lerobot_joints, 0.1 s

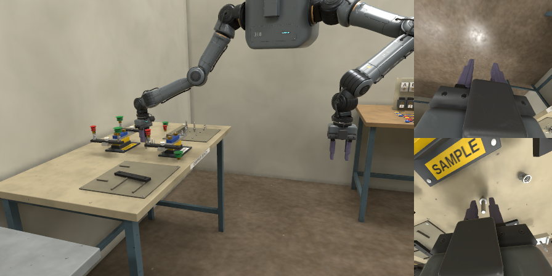R joints 20 19 64 46 28 -70 -3, 283 -681 50, 0 1 -100, -100 -2 -1, 28. L joints 38 69 -80 108 -54 -27 135, 301 371 137, 0 0 -100, 30 -96 0, 41. Torso joints 704. Base. Camera 1493 581 544, -79 -54 -28, -56 83 -3
{"right_j1.pos": 19.7, "right_j2.pos": 19.2, "right_j3.pos": 64.1, "right_j4.pos": 46.3, "right_j5.pos": 28.0, "right_j6.pos": -70.3, "right_j7.pos": -2.6, "right_grip.pos": 30, "left_j1.pos": 37.5, "left_j2.pos": 69.2, "left_j3.pos": -80.4, "left_j4.pos": 107.6, "left_j5.pos": -54.4, "left_j6.pos": -27.4, "left_j7.pos": 135.0, "left_grip.pos": 44, "t1.pos": 703.7, "forward.pos": 0.0, "left.pos": 0.0, "turn_left.pos": 0.0}

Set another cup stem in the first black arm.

{"right_j1.pos": 20.0, "right_j2.pos": 19.6, "right_j3.pos": 64.8, "right_j4.pos": 44.4, "right_j5.pos": 27.0, "right_j6.pos": -68.6, "right_j7.pos": -2.2, "right_grip.pos": 30, "left_j1.pos": 37.5, "left_j2.pos": 69.2, "left_j3.pos": -80.4, "left_j4.pos": 107.6, "left_j5.pos": -54.4, "left_j6.pos": -27.4, "left_j7.pos": 135.1, "left_grip.pos": 44, "t1.pos": 703.7, "forward.pos": 0.0, "left.pos": 0.0, "turn_left.pos": 0.0}
